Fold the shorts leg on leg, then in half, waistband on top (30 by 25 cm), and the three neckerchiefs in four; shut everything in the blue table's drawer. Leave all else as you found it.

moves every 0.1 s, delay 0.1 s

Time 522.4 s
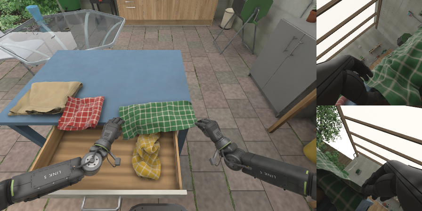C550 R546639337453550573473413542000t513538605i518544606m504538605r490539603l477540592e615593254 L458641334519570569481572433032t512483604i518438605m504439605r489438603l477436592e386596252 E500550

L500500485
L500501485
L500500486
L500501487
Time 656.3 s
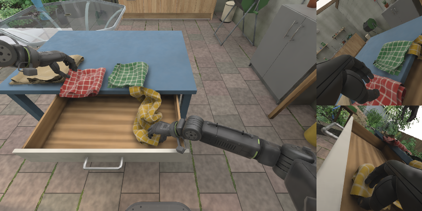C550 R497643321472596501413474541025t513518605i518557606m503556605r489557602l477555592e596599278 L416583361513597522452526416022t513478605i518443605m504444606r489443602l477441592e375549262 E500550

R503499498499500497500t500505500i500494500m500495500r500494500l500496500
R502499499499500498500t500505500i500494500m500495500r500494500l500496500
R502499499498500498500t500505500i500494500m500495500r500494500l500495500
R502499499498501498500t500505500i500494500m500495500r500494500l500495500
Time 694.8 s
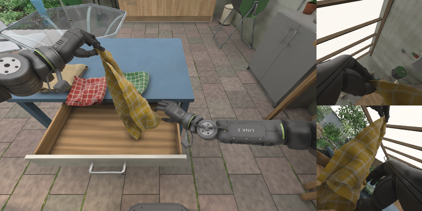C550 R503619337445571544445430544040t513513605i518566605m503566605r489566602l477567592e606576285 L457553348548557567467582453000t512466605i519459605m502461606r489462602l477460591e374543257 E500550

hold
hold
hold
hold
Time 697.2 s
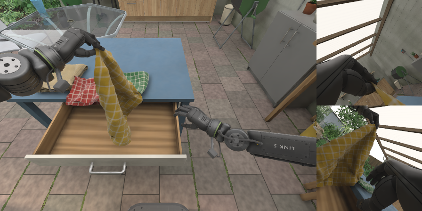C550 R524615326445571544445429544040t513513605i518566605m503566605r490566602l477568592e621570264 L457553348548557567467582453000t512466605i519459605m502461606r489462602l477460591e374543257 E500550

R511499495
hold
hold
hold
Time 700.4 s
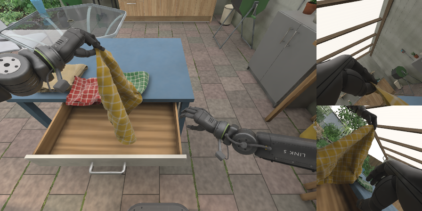C550 R527615325445571544445429544040t513513605i518566605m503566605r490566602l477568592e623569261 L458552348548557566467582453000t512466605i519459605m502461606r489462602l477460591e374542258 E500550

L516489492500511501500e503489505
L517490490500512501500e503494506
L517493490500513500500e503497507
L514497491500512500500
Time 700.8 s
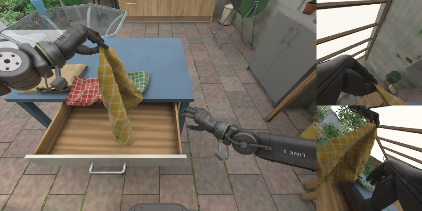C550 R527615325445571544445429544040t513513605i518566605m503566605r490566602l477568592e623569261 L463549346555558560461582458000t512466605i519460605m502461606r489462602l477460591e375540259 E500550

L512500492499510500500
L509503494499508501500e500513506
L507504495500506500500e500515505
L505505497500504500500e499516506
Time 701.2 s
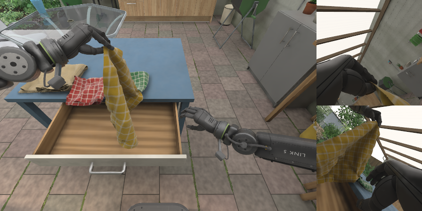C550 R527615325445571544445429544040t513513605i518566605m503566605r490566602l477568592e623569261 L467550344561558553456581462000t512466605i519460605m502461606r489462602l477460591e375543261 E500550

Re500497502 L503505499
L501505501500501500500e502508504
L499506503e501508503
Re499500501 L497506505500499500500e501511504
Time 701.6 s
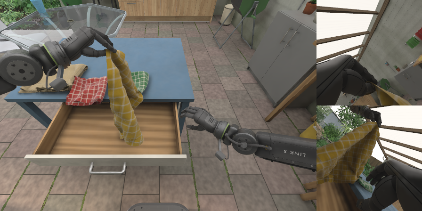C550 R527615325445571544445429544040t513513605i518566605m503566605r490566602l477568592e623569262 L467552344563558552455581463000t512466605i519460605m502461606r489462602l477460591e375547262 E500550

L496506506500498500500
L495505507500497500500
L495504506500496501500
L495502505500496501500e500518502
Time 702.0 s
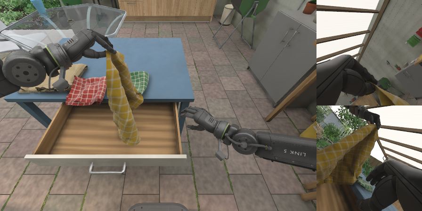C550 R527615325445571544445429544040t513513605i518566605m503566605r490566602l477568592e623569262 L466554346562558553456581462000t512466605i519460605m502461606r489462602l477460591e376547263 E500550

L496500504e500499502
Le500530503
L498500501e499530502
L499500499500499500500e500526502
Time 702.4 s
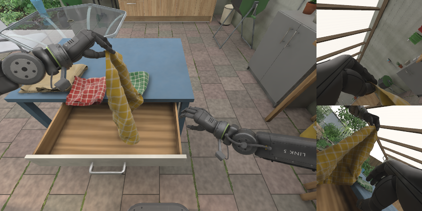C550 R527615325445571544445429544040t513513605i518566605m503566605r490566602l477568592e623569262 L465555348560559554456581460000t512466605i519460605m502461606r489462602l477460591e375547263 E500550

Le500525502
Le500525502
Le500525502
hold
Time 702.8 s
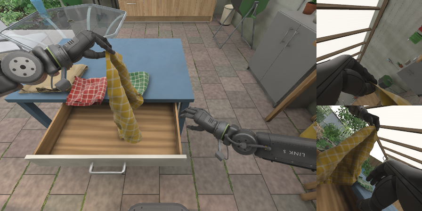C550 R527615325445571544445429544040t513513605i518566605m503566605r490566602l477568592e622569262 L465555348560559555456581460000t512466605i519460605m502461606r489462602l477460591e375547263 E500550

hold
hold
hold
hold
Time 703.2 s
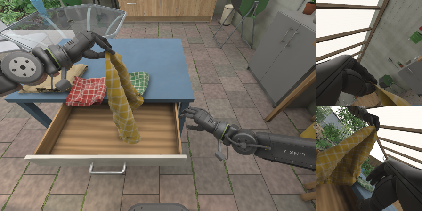C550 R527615325445571544445429544040t513513605i518566605m503566605r490566602l477568592e623569262 L465555348559559555457581460000t512466605i519460605m502461606r489462602l477460591e375547263 E500550

hold
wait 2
R502499499 L502499499498502502500
R503499499 L503498499496503505500
R505499498 L504497500493504508500
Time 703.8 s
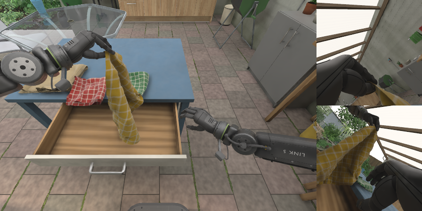C550 R527615325445571544445429544040t513513605i518566605m503566605r490566602l477568592e623569262 L465555348559559554456580460000t512466605i519460605m502461606r489462602l477460591e376546263 E500550

R505499498500501500500 L504496499492504510500
R506499497 L505496499490503511500
R506499497 L505496499490500511500
R507499497500501500500 L507497499489497512500
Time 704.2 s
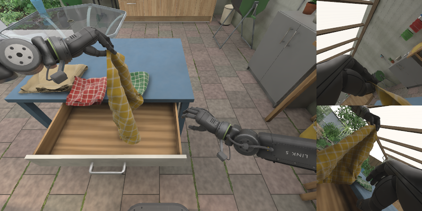C550 R529615325445571544445429545040t513513605i518566605m503566605r490566602l477568592e623568260 L466554348554571545446571455000t512466605i519460605m502461606r489462602l477460591e379534265 E500550

R508499498 L506497500488494513500
R508499498500502500500 L507496500488492514500e531438500
R508499498 L507496500488491514500e530450501
R507499497 L507497500491489511500e526462501
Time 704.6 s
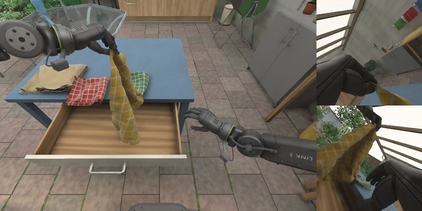C550 R532615324446571545446429546040t513513605i518566605m503566605r490566602l477568592e624567258 L468554348541583537439555443000t512466605i519459605m502461606r489462602l477460591e387514265 E500550

R507499498500501500500 L507498499494487506500e520474502
R507499498 L509498499497485503500e510490505
R507498498500502500500 L510497499499483501500e501507512
R508498497 L512496499499480500500e498515518
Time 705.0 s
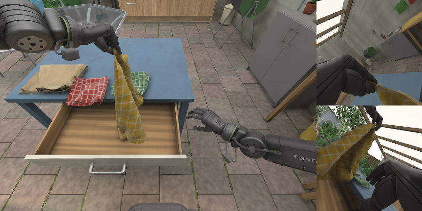C550 R534615324446571545446429546040t513513605i518566605m503566605r490566602l477568592e625566257 L470554348529589535443546432000t512466605i519459605m502461606r489462602l477460591e392508266 E500550

R508498498500502500500 L512496499500479500500e502514521
R509498497500502500500 L513496499500478499500e509506522
R509498497500502500500 L514497498500478500500
R509498497501502500500 L515497498500478500500
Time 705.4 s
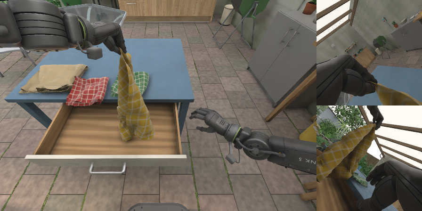C550 R537615323447571547448430548040t513513605i518566605m503566605r490566602l477568592e626565253 L474553348519589540462545419000t512466605i519459605m502461606r489462602l477460591e394511273 E500550

R509499498501502500500 L515498498500479500500
R508499498 L515498498501480500500
R508499498500502500500 L514498498502481500500
R508498498 L514498497503481500500e538480513
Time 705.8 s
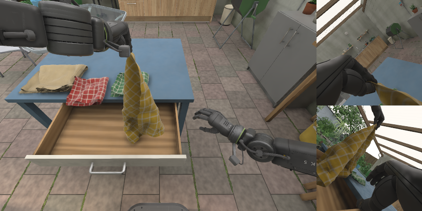C550 R540614323448571548448429548040t513513605i518566605m503566605r490566602l477568592e627564251 L479553348509589544483545412000t512466605i519459605m502461606r489462602l477460591e404506279 E500550

R508498498500502500500 L513498497503482500500e542478509
R508498498 L513498497504483500500e543479508
R507498497500502500500 L513498498504484501500e542481507
R507498497 L512498498503484501500e544481504
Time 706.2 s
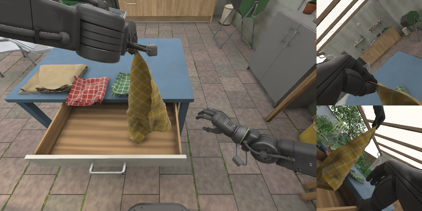C550 R543614322449571549450429549040t513513605i518566605m503566605r490566602l477568592e627562249 L483552347499588548501548412000t512466605i519459605m502461606r489462602l477460591e417499282 E500550

R506498497 L511499498503485501500e545480500
R506498497 L511499498503486500500e545481496
R506498497500501500500 L510499498503487500500e542484495
R505498498 L509499498502488500500e537488496
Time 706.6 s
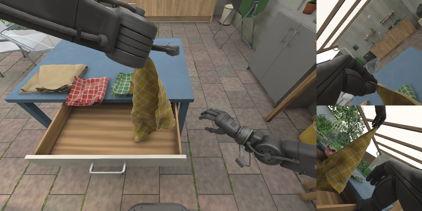C550 R545613322450571550450429550040t513513605i518566605m503566605r490566602l477568592e628561247 L487552347490586550515551415000t512466605i519459605m502461606r489462602l477460591e432493281 E500550

R504498498 L507498498502490500500e533491496
R503498498 L505498499502492500500e526494497
L503499499501495500500e517497498
hold
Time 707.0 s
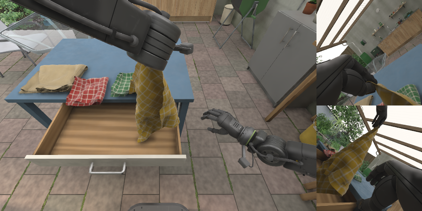C550 R547613321450571550451429551040t513513605i518566605m503566605r490566602l477568592e628560245 L490552347484585551525553419000t512466605i519459605m502461606r489462602l477460591e441490280 E500550

L499500498500499500500
hold
hold
L499499499
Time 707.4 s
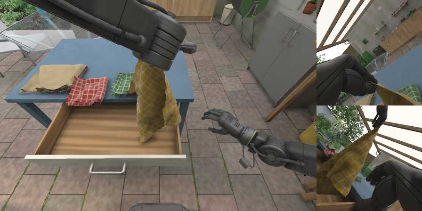C550 R547613321450571550451429551040t513513605i518566605m503566605r490566602l477568592e628560245 L490552347484585550526553419000t512466605i519459605m502461606r489462602l477460591e442490280 E500550

R499500499
hold
hold
hold
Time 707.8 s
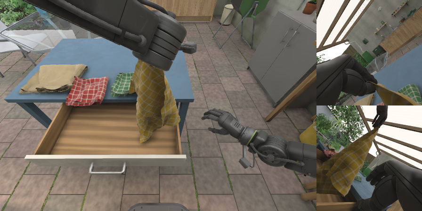C550 R547613321450571550451429551040t513513605i518566605m503566605r490566602l477568592e628560245 L490552347484585551526553419000t512466605i519459605m502461606r489462602l477460591e442490280 E500550

hold
hold
hold
hold
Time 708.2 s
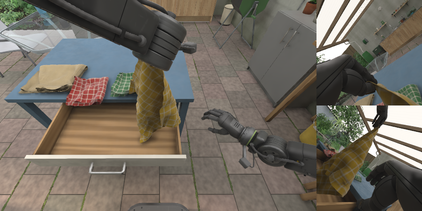C550 R547613321450571550451429551040t513513605i518566605m503566605r490566602l477568592e628560245 L490552347484585551526553419000t512466605i519459605m502461606r489462602l477460591e442490280 E500550

hold
hold
hold
hold
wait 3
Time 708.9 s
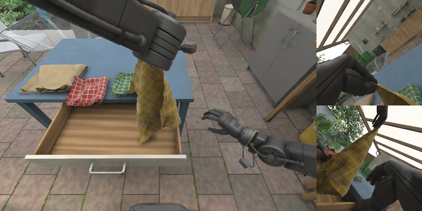C550 R547613321450571550451429551040t513513605i518566605m503566605r490566602l477568592e628560245 L490552347484585551526553419000t512466605i519459605m502461606r489462602l477460591e442490280 E500550

hold
hold
hold
hold
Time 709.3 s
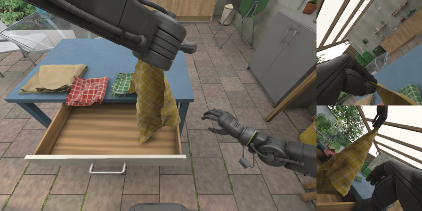C550 R547613321450571550451429551040t513513605i518566605m503566605r490566602l477568592e628560245 L490552347484585551526553419000t512466605i519459605m502461606r489462602l477460591e442490280 E500550

hold
hold
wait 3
R497500498500502502500t500504500i500497500m500497500r500497500l500499500
R495500498500505504500t500506500i500495500m500495500r500495500l500497500
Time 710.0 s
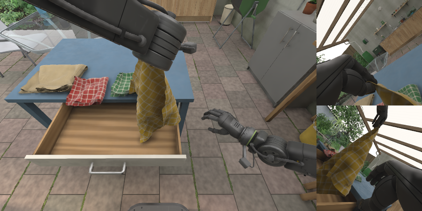C550 R547613321450571550451429551040t513513605i518566605m503566605r490566602l477568592e628561246 L490552347484585551526553419000t512466605i519459605m502461606r489462602l477460591e442490280 E500550

R493501497499507507500m500495500r500495500l500497500
R491502497499508508500t500502499i500499500m500499500l500495500
R490503496498509509500t500507499i500497500m500499500r500498500
R490503496499510509500t500501500i500499500
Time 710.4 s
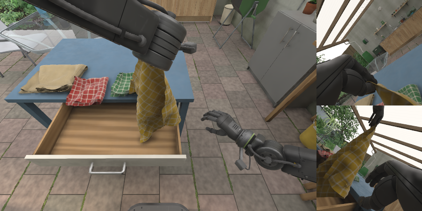C550 R545614321449567553460426555030t513519604i518561605m503561605r490561602l477563592e627563247 L490552347484585551526553419000t512466605i519459605m502461606r489462602l477460591e442490280 E500550

R489503495498510510500t500505499i500497500m500498500
R488503495499511511500t499497500i500499500m500499500
R487504495498512512500
R487504496498513513500i500501500
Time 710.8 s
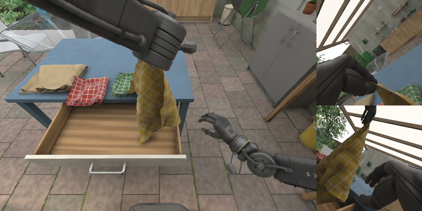C550 R542615320447562558476423560025t513521604i518559605m503560605r490560602l477561592e626567251 L490552347484585551526553419000t512466605i519459605m502461606r489462602l477460591e442490280 E500550

R486504496498513514500
R485504495498513514500
R484505495498514514500
R483505495498514514500
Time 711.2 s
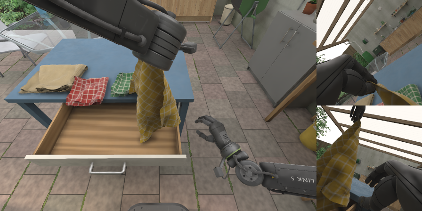C550 R537616319447555565498423564028t512519604i518560605m503560605r490560602l477561592e622575256 L490552347484585550526553419000t512466605i519459605m502461606r489462602l477460591e442490280 E500550

R483505496498515515500
R483505496498515515500
R482505496498515516500e476541508
R482505496498515516500e474544501
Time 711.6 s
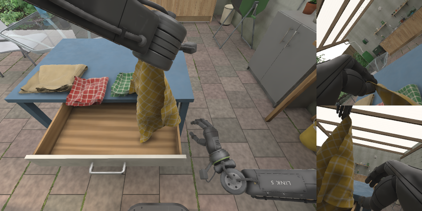C550 R532618318450548572522426564028t512519604i518560605m503560605r490560602l477561592e616587261 L490552347484585550526553419000t512466605i519459605m502461606r489462602l477460591e442490280 E500550

R481505497497516516500e471549491
R481505497497516516500e468553480
R481505497497516516500e464554470
R481505497498515515500e460553464
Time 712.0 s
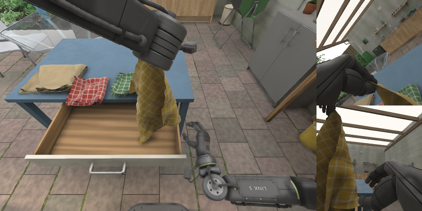C550 R526619317455541579546435560028t512519604i518560605m503560605r490560602l477561592e606604256 L490552347484585550526553419000t512466605i519459605m502461606r489462602l477460591e442490280 E500550

R481505498498515515500e455548462
R481505498498515515500e452544463
R481504498498515515500e449538465
R481504498498514514500e447532467
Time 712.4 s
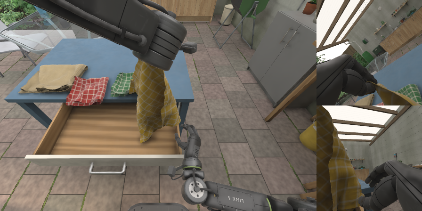C550 R520621317463536585566446552028t512519604i518560605m503560605r490560602l477561592e590619244 L490552347484585550526553419000t512466605i519459605m502461606r489462602l477460591e442490280 E500550

R481504498498514514500e446527470
R482505498498514513500e446522472
R483505498498513513500e447517475
R484505499498512513500e449512477
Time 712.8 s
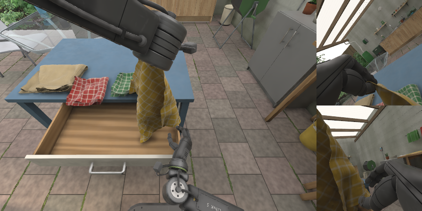C550 R514622317472533590581459541028t512519604i518560605m503560605r490560602l477561592e572627235 L490552347484585550526553419000t512466605i519459605m502461606r489462602l477460591e442490280 E500550

R484505499499512512500e452508479
R486505500499511511500e454505482
R487506504499508508500e460503486
R489506510e467501490
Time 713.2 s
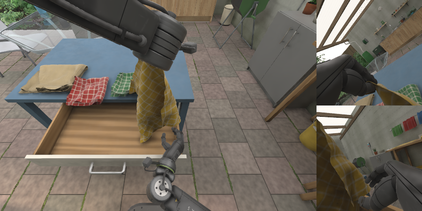C550 R510624318479531593591471530028t512519604i518560605m503560605r490560602l477561592e557629229 L490552347484585550526553419000t512466605i519459605m502461606r489462602l477460591e442490280 E500550

R491507519e471500496
R493508525e475500502
R495508527e480500509
R496507525
